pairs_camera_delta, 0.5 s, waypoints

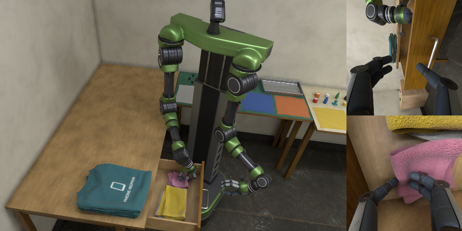R 81 414 1783, -15 74 65, -98 -19 -2, 23, tips 0 -22 146, 12 19 146, -12 18 146. L 288 421 1590, -99 3 15, 13 76 63, 51, tips 0 34 145, 12 -33 147, -12 -33 146. Base. Camera 2113, 5 -76 -65

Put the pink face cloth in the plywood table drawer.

R: position x=+5 y=-4 z=-4 rotation rx=+0.0 ry=+2.1 rz=-2.4 grip=+16 thumb thumb_x=+0 thumb_y=-4 thumb_z=+0 index index_x=+0 index_y=+10 index_z=+1 middle middle_x=+0 middle_y=+12 middle_z=+1 | L: position x=+0 y=+0 z=+0 thumb thumb_x=+0 thumb_y=+0 thumb_z=+0 index index_x=+0 index_y=-1 index_z=+0 middle middle_x=+0 middle_y=+0 middle_z=+0 | base forward=+0 left=+0 turn_left=+0.0
